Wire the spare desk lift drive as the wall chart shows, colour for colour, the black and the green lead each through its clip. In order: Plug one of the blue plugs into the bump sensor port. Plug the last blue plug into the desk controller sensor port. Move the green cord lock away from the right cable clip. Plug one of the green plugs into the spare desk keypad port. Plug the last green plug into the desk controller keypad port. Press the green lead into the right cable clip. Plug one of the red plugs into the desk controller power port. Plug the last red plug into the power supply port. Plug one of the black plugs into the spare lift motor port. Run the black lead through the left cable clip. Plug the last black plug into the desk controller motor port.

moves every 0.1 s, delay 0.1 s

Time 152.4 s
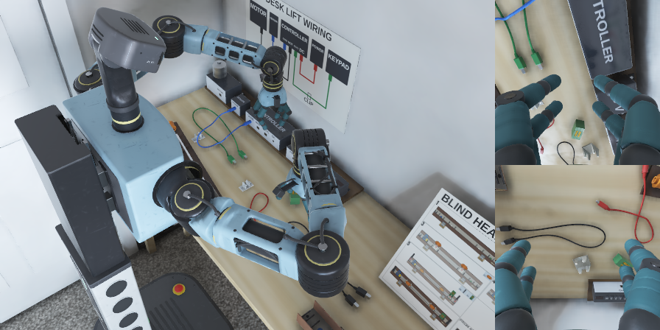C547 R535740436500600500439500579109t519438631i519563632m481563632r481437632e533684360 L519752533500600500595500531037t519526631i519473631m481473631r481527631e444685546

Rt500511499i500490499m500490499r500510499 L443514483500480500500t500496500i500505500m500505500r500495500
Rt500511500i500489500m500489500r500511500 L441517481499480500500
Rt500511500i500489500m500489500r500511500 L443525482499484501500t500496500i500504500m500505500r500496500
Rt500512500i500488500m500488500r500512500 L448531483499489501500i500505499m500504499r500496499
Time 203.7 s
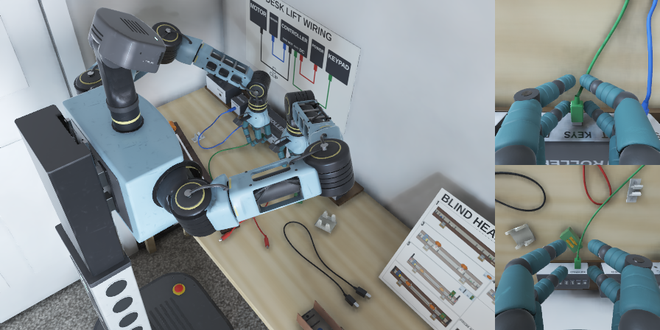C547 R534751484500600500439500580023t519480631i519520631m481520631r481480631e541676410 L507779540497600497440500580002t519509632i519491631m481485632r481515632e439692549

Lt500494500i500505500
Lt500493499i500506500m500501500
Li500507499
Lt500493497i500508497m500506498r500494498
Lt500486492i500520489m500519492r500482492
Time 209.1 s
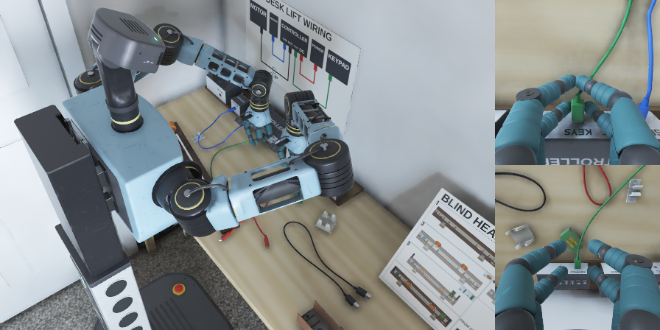C547 R534751484500600500439500580023t519480631i519520631m481520631r481480631e541676410 L508779541496600497439500580000t518504631i519492631m481486631r481515631e441693548

L505499504t500488494i500517491m500517493r500482493
Lt500480488i500529481m500529484r500470484
Lt500476484i500534475m500535478r500465478
L503499502
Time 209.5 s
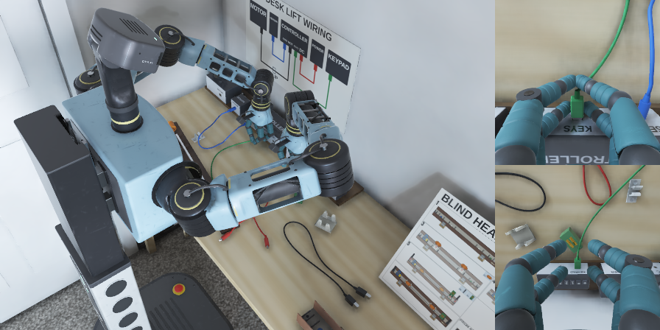C547 R534751484500600500439500580023t519480631i519520631m481520631r481480631e541676410 L509779541495600497439500580000t519504631i519493631m481487631r481513631e442694548

hold
Lm500534478
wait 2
L501499501
L500499500i500533476
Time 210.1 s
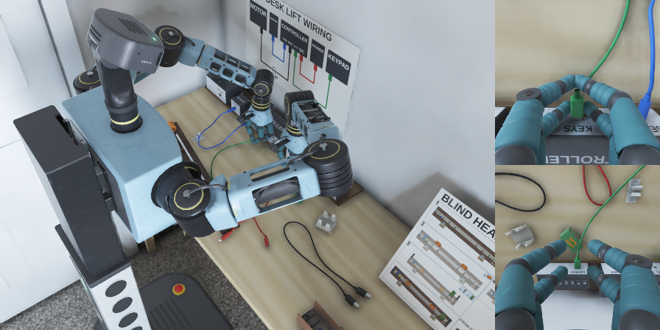C547 R534751484500600500439500580023t519480631i519520631m481520631r481480631e541676410 L509779542495600497439500580000t519503630i519493630m481487631r481513630e442694547

Lt500486491i500524485m500526486r500474486
L500499500t500502498i500505496m500509496r500491496
Lt500514501i500491500m500496500r500504500
Lt499515501i500489501m500495500r500505500
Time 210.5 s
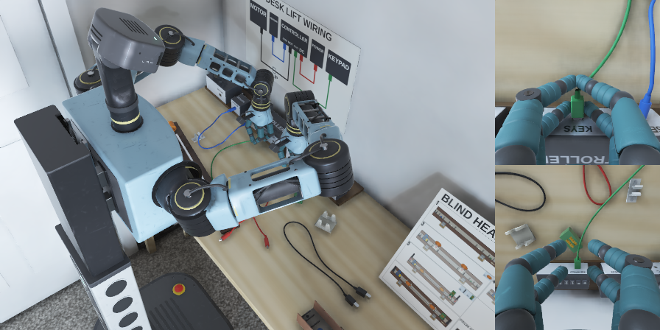C547 R534751484500600500439500580023t519480631i519520631m481520631r481480631e541676410 L509779541495600497439500579000t519505630i519493630m481487631r481514631e442693548

Lt499515502m500494501r500504501
Lt499512501m500496501r500502500
L498499500t500510501
L497499500t500509501
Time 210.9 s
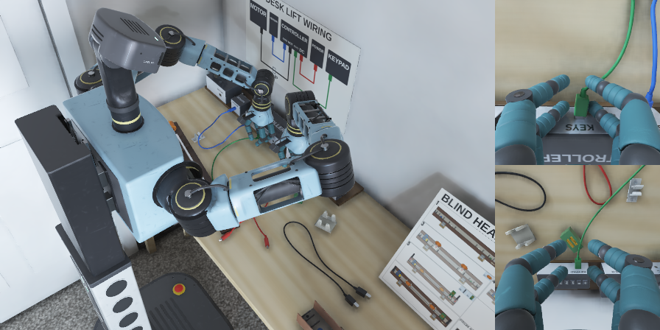C547 R534751484500600500439500580023t519480631i519520631m481520631r481480631e541676410 L510779541496600497439500579018t518517630i519483631m481482631r481520631e442693548

L494500498501500499500r500498500
L490500495501500498500t500504501r500498500
L487499491502500498500t500496501
R499499499 L486498490502500497500t500494500
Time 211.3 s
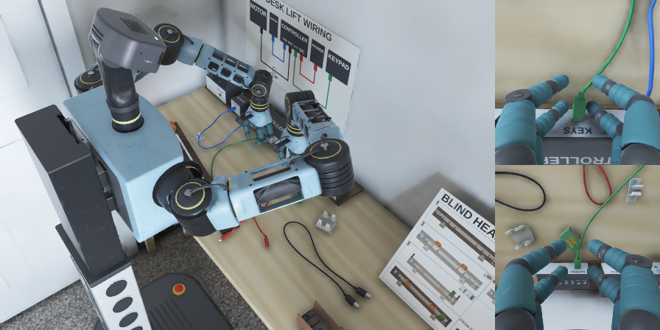C547 R534751484500600500439500580023t519480631i519520631m481520631r481480631e541676410 L509779541496600497439500579026t518525631i519483631m481482631r481519631e441693548

L489499492t500494500
hold
hold
hold
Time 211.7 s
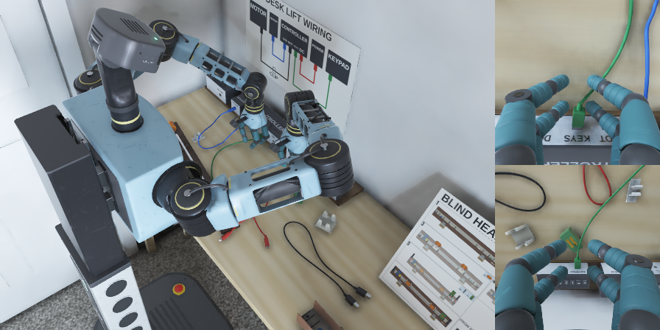C547 R534751484500600500439500580023t519480631i519520631m481520631r481480631e541676410 L505778539499600499439500579020t518518631i519483631m481482631r481518631e437691550

hold
L499499499t500494500i500505500m500506500r500495500
hold
Lt500494500i500505500m500506500r500495500
Lt500494500i500505500m500506500r500499500
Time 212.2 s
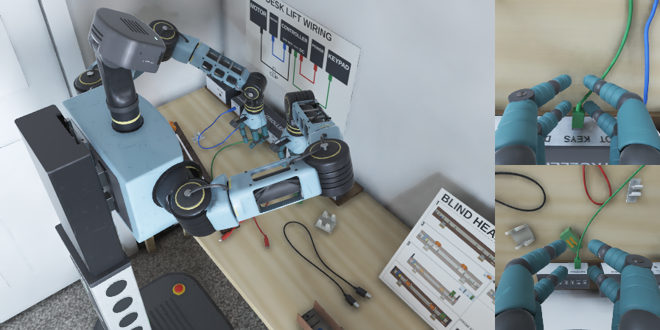C547 R534751484500600500439500580023t519480631i519520631m481520631r481480631e541676410 L505778539499600499439500579011t518513631i519486631m481486631r481515631e437691550

Lt500494500i500505500m500506500
Lt500494500i500505500m500501500
Lt500495499i500505500m500500499r500500499
Li500505500
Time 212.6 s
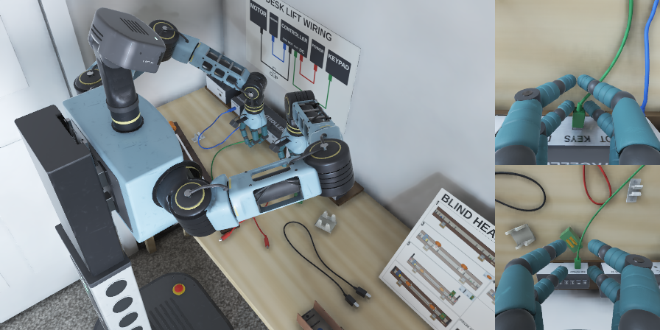C547 R534751484500600500439500580023t519480631i519520631m481520631r481480631e541676410 L505778538499600499439500579000t518507632i519491631m481488632r481516632e437691550

Lt500494497i500509496m500513495r500488496
L501499501t500492496i500512494m500516494r500485495
L502499502t500497498i500503497m500508498r500493498
L504499503i500503498
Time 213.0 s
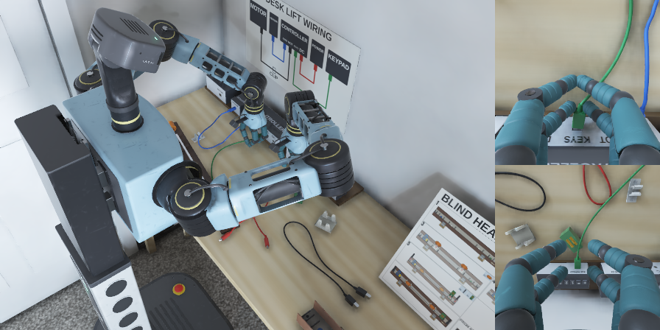C547 R534751484500600500439500580023t519480631i519520631m481520631r481480631e541676410 L505778538499600499439500579000t518505631i519493631m481491631r481514631e437691550

L506499504t500489495i500516491m500519491r500482492
L507499505t500481489i500529482m500531481r500469483
L508499505t500478486i500533476m500536475r500463477
Li500533476m500535475
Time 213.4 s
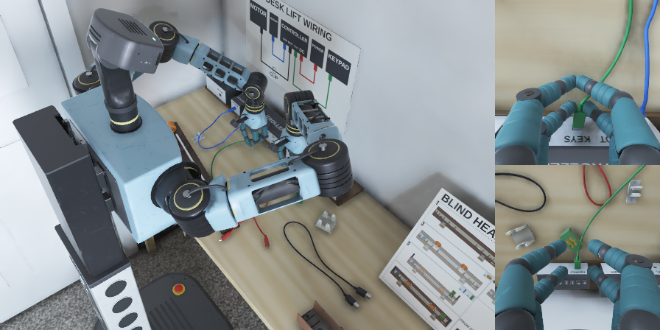C547 R534750484500600500439500579023t519480631i519520631m481520631r481480631e541676410 L505779539498600499439500579000t518504630i519493630m481492631r481514631e438692550

L507499506r500465477
hold
hold
hold
L502499503
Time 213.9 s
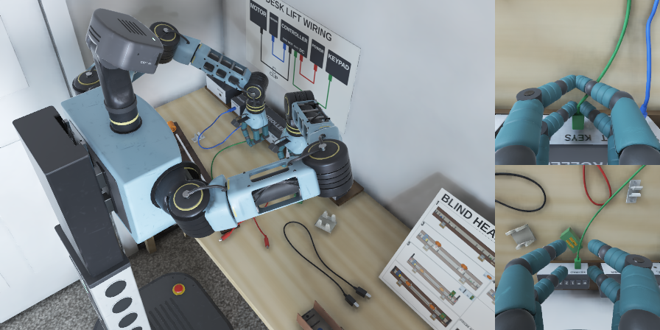C547 R534750483500600500439500580023t519480631i519520631m481520631r481480631e541676410 L506779539498600499439500580000t518503629i519494630m481494630r481510630e439692549

L500499501i500532477m500532476r500469479
Lt500488492i500523485m500523485r500477486
Lt500504499i500503496m500503496r500495497
Lt500515502i500488501m500488501r500509501
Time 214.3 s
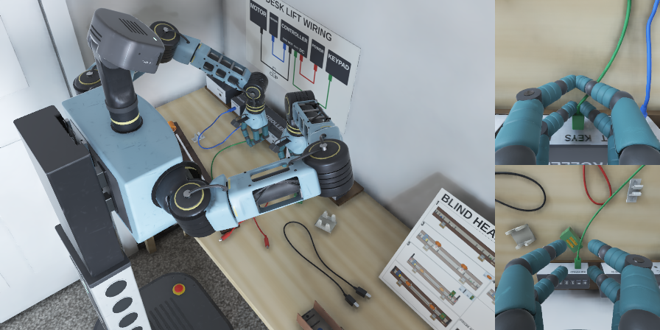C547 R534751484500600500439500580023t519480631i519520631m481520631r481480631e541676410 L506779539498600499439500580000t518504629i519494630m481493630r481510630e438692550

Lt500515502i500486502m500486501r500511502
Li500487502m500486501r500513502
Li500493501m500489500
L499499499m500497500r500503500
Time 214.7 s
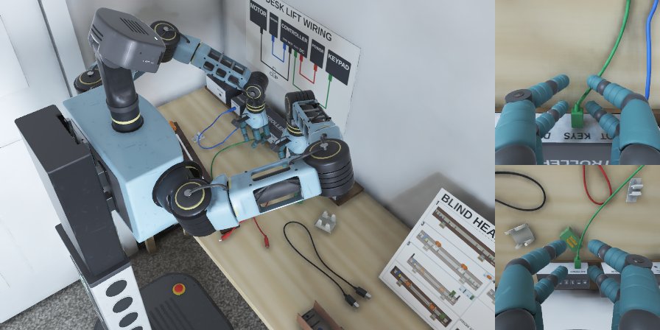C547 R534751484500600500439500580023t519480631i519520631m481520631r481480631e541676410 L507779539499600499439500579021t518519631i519482631m481480631r481520631e438692550

L498497499m500501500r500499500
L498490498
L496481497m500502500
L492470494
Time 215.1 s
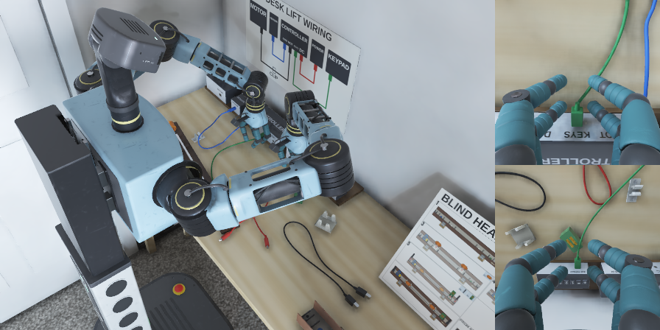C547 R534751484500600500439500580023t519480631i519520631m481520631r481480631e541676410 L506778539499600499439500579024t518520631i519480631m481479631r481521631e438691550

L486460489
L478450483e477470508
L472444479500500500500
L471447478500500500500
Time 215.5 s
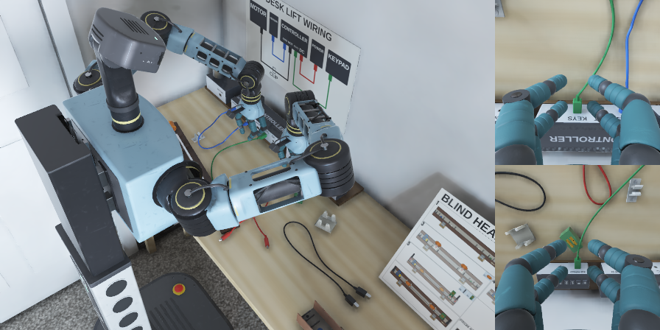C547 R534751484500600500439500580023t519480631i519520631m481520631r481480631e541676410 L502765536500600500439500579024t518520631i519480631m481480631r481520631e433685552

L474455481500500500500
L482471487
L490484493
L496494496500500501500
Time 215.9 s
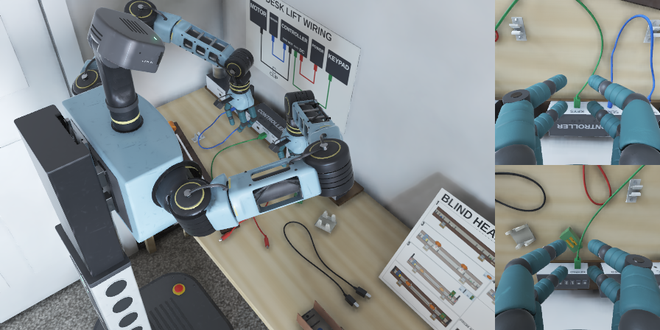C547 R534751484500600500439500580023t519480631i519520631m481520631r481480631e541676410 L495752531501600500439500579024t518520631i519480631m481480631r481520631e425677554

hold
hold
L499499499
R499499497 L499499498500501500500t500496500i500504500m500504500r500495500
R501497489 L498502492500505500500
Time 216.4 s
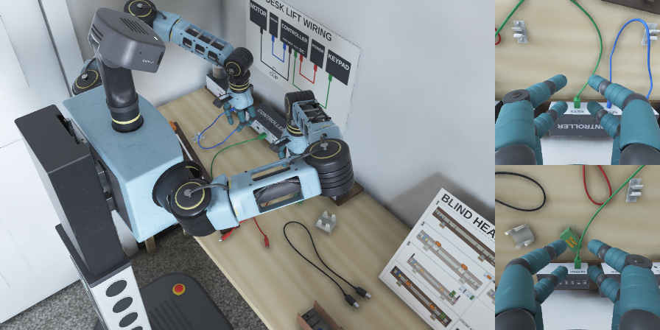C547 R534751484500600500439500580023t519480631i519520631m481520631r481480631e541676410 L494751530500600500439500579024t518520631i519480631m481480631r481520631e424676554

R503495477 L498505484500510500500t500499500i500501500m500501500r500498500
R506493461 L497509474500516500500t500493498i500510497m500509498r500490497
R509491448e502494450 L496511465500521500500t500499500i500501500m500502500r500499500
R510489440 L496513460500525500500
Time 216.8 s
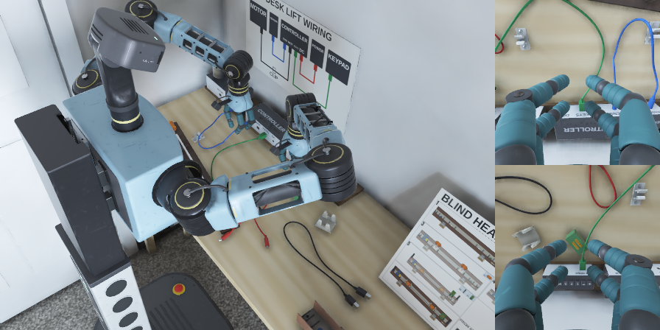C547 R535750479500600500439500580023t519480631i519520631m481520631r481480631e542676404 L494752527500600500446500584016t518516631i519484631m481483631r481515631e426677554

R510488436 L496514457500527500500
R510488435 L496515457500528500500
R510489435 L496515457500528500500
R510489435 L496515457500528500500
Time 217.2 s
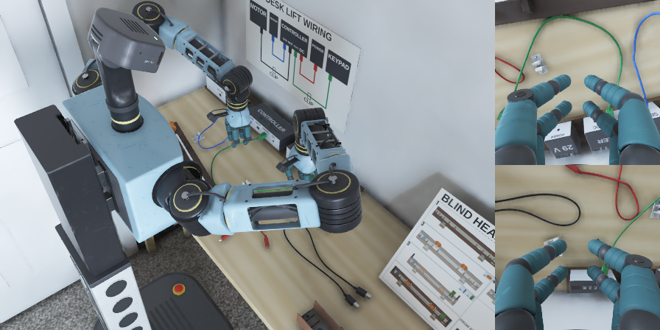C547 R538746460500600501439499580023t519480631i519520631m481520631r481480631e541675384 L493757514500600500471500596015t518515631i519485631m481485631r481515631e431678552

R509488435 L496516457499527500500
R509488435 L496515457499527500500
R509488436 L497515459499527500500e526506485
R508490444 L497513464500524500500
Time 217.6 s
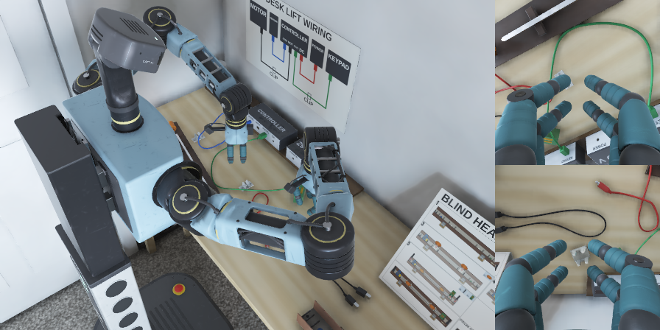C547 R542743440500600502439499579023t519480631i519520631m481520631r481480631e535681363 L492762501500600500500500600015t518515631i519484631m481485631r481515631e439680548

R506492454 L498510471500519500500
R503495470 L498507481500512499500
hold
L498501497499503499500
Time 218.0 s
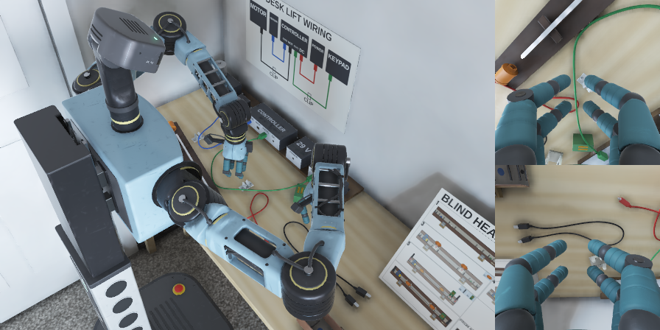C547 R544740424500600502439499579023t519480631i519520631m481520631r481480631e526687350 L492765491500600501523499597015t518515631i519484631m481485631r481515631e446682544

L498500499499501500500
hold
hold
L496507501500500498500
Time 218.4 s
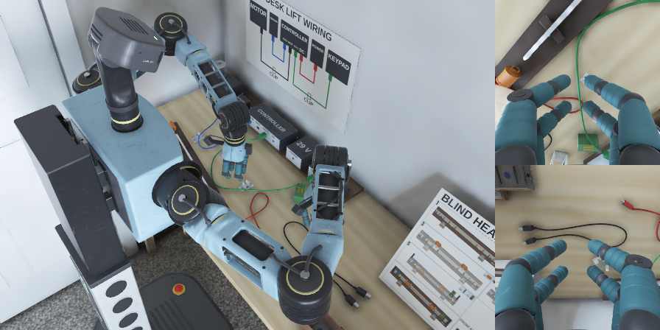C547 R545740423500600500439500580023t519480631i519520631m481520631r481480631e525688349 L492766490500600500525500597015t518515631i519484631m481485631r481515631e446682544

L492516502499500495500
L487528503498499492500
L484536504497499490500
L485536503497500491500
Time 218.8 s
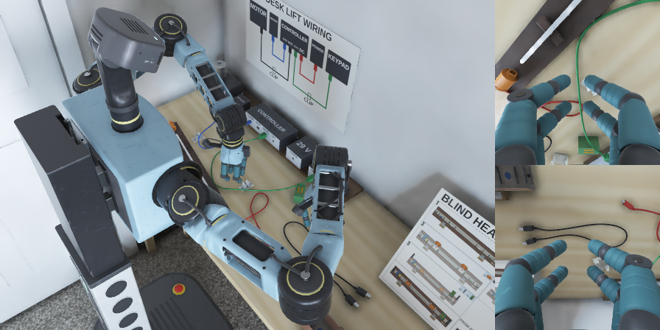C547 R545740423500600500439500580023t519480631i519520631m481520631r481480631e525688349 L491770490504600499525500597015t518515631i519484631m481485631r481515631e445684545

L489532502498500493500
L493525500
L496520500e502510499
L498513500
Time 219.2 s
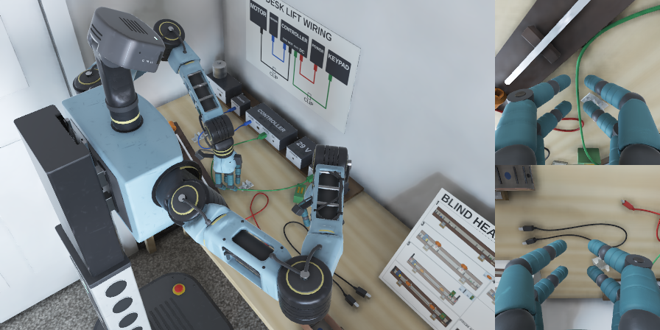C547 R545740423500600500439500580023t519480631i519520631m481520631r481480631e525688349 L487780491512599497525500597015t518515631i519484631m481485631r481515631e442689547

hold
R499499500
hold
L499500500
